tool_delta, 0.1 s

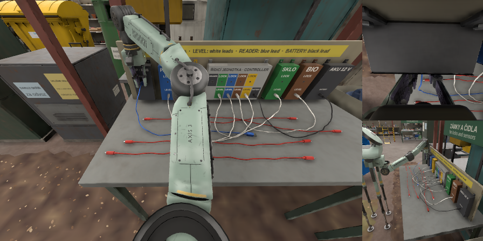R -199 262 578, 0 100 7, 100 0 2, 23. Base. Head 0 42. Camera 409, 0 67 74, 100 0 0

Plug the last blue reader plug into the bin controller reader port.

R496500494500500500500 B500500500
